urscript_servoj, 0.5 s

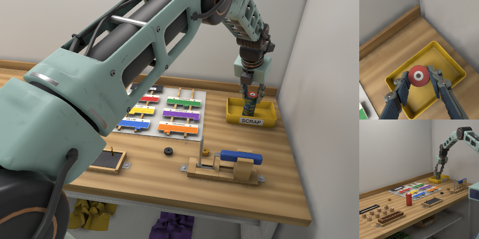R joints 24 64 0 56 0 31 0, 756 -322 91, 44 -20 -88, -41 -91 0, 39. Torso joints 381. Base. Camera -67 -170 541, 81 10 -58, 15 -99 4
servoj([0.4161, 1.1192, -0.0021, 0.9769, -0.0024, 0.5408, 0.0084])
rq_move(183)
set_torso([0.381])
set_base([0.000, 0.000, 0.0000])

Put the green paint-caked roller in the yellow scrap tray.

servoj([0.4158, 1.1199, -0.0025, 0.9797, -0.0026, 0.5370, 0.0088])
rq_move(142)
set_base([0.000, 0.000, 0.0001])
